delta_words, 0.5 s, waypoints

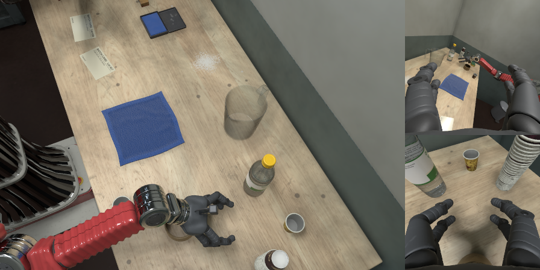R 90 869 174, 74 67 0, -1 0 -100, 69, tips 18 -43 146, 18 42 147, -18 43 146, -18 -44 146. L -316 549 766, 52 11 -85, -74 -43 -51, 126, tips 18 74 147, 18 -74 147, -18 -74 147, -18 74 147. Camera 924, 3 90 44, 100 -4 0

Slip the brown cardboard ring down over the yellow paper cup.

R right 93 down 17 away 3 cw 1 tipright 13 open 1t500500500i500500500m500500500r500500500 L right 0 tipaway 0
